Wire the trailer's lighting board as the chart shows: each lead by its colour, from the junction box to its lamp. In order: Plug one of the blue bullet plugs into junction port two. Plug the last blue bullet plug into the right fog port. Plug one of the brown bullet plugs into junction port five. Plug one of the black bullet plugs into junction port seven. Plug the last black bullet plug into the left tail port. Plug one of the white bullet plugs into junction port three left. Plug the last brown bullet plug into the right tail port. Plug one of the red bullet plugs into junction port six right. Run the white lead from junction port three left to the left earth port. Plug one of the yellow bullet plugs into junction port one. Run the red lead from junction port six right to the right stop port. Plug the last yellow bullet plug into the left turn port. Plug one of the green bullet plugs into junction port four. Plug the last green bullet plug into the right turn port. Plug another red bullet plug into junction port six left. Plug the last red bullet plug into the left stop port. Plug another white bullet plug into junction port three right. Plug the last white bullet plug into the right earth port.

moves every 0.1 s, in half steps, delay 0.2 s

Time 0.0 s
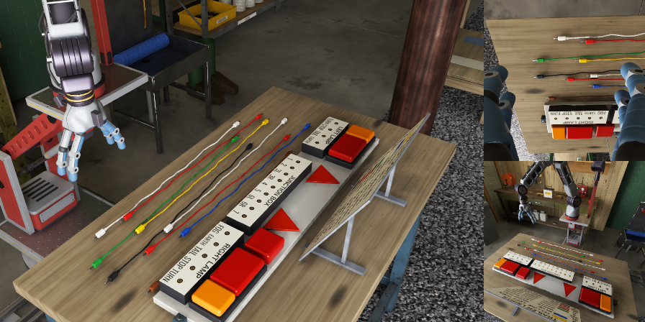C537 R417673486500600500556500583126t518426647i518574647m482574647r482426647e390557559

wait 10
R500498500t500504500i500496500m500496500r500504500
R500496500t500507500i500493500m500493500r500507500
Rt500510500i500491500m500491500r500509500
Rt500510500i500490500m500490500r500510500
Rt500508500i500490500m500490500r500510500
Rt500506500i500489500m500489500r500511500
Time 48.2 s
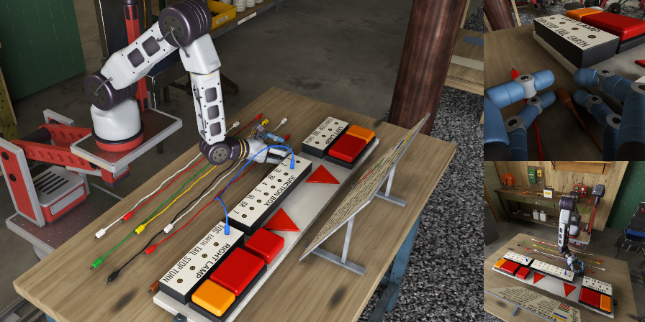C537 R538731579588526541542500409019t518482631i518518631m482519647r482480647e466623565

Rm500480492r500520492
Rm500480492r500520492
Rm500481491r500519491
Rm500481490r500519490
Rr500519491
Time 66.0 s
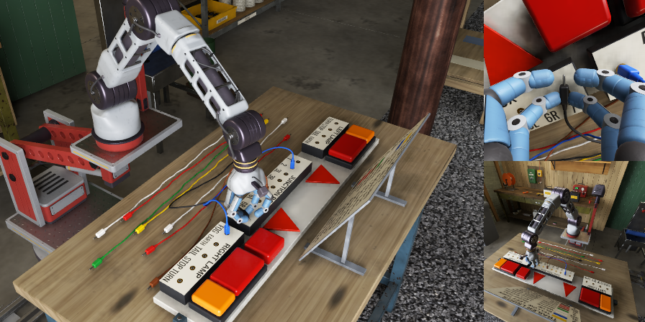C537 R507721489505600492415500448020t518482631i518518631m482511643r482488644e447615555

R500498500
hold
hold
hold
hold
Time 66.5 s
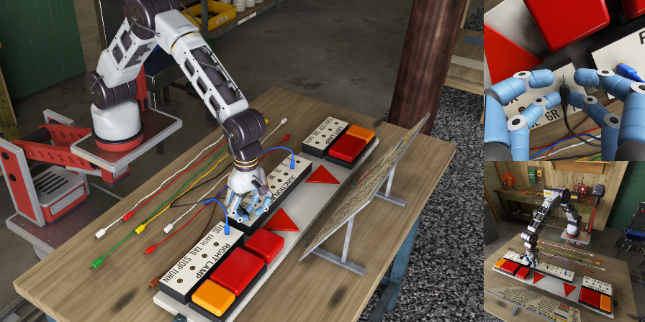C537 R508720489505600492415500448020t518482631i518518631m482511643r482488644e447614555

hold
hold
hold
hold
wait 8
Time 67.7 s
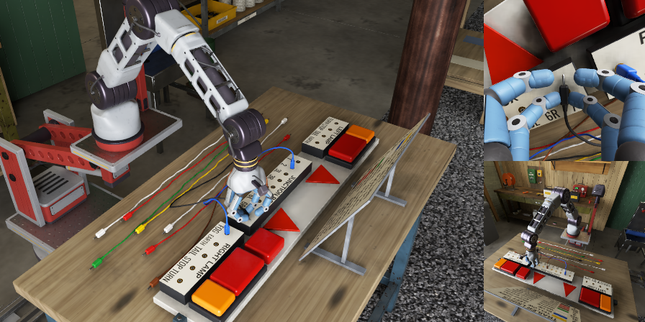C537 R507720489505600492415500448020t518482631i518518631m482511643r482488644e447614555

hold
hold
hold
hold
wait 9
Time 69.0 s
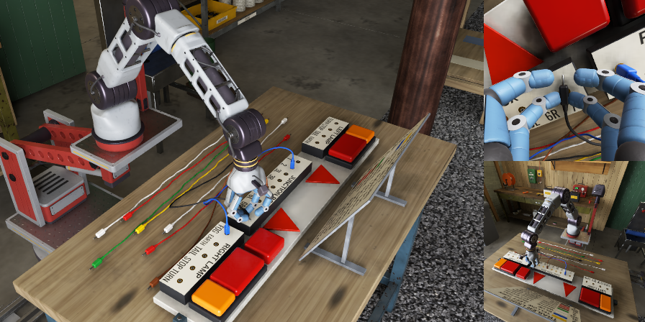C537 R508720489505600492415500448020t518482631i518518631m482511643r482488644e447614555

hold
R499482499501500493500
R497464500502500484500
R492446500503500469500
R489440497503502455500
R476428493499506445500
